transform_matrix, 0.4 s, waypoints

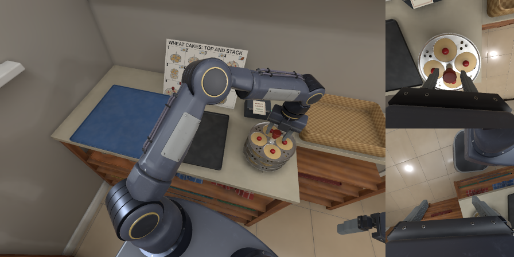R 243 -315 266, 0 0 -100, 0 100 0, 110. L 526 -80 172, 0 0 -100, -6 -100 0, 53. Base. Head 27 54. Camera 37 32 739, 52 27 -81, 45 -89 0
right matrix: -1.000 0.000 -0.002 0.243 0.000 1.000 0.001 -0.315 0.002 0.001 -1.000 0.266; gripper: 0.110
left matrix: 0.998 -0.057 -0.002 0.526 -0.057 -0.998 0.000 -0.080 -0.002 0.000 -1.000 0.172; gripper: 0.053
base: 0.000 0.000 0.000
head: 0.471 0.942

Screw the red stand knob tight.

right matrix: -1.000 0.000 -0.001 0.243 0.000 1.000 0.001 -0.315 0.001 0.001 -1.000 0.266
left matrix: 0.998 -0.066 0.001 0.518 -0.066 -0.998 -0.006 -0.071 0.001 0.006 -1.000 0.198; gripper: 0.070
